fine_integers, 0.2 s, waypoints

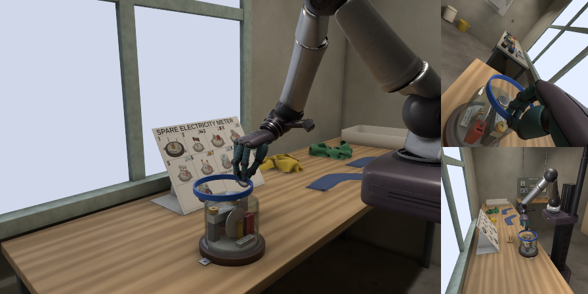R 415 216 179, 5 34 -94, 14 93 35, 0, tips 15 40 123, 23 53 125, 5 55 125, -10 43 56, -22 42 51. Base. Camera -126 844 439, 69 -69 -21, -71 -71 -2
41520,21641,17857,2325,30579,5490,0,1491,3986,12346,2321,5348,12526,530,5477,12462,-1000,4339,5562,-2192,4182,5062,0,0,0

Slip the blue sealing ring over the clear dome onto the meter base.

40621,20227,15814,484,30991,5403,60,1714,5374,11846,2216,4509,12223,511,4693,12058,-1012,4366,5543,-2155,4182,5062,0,15,3
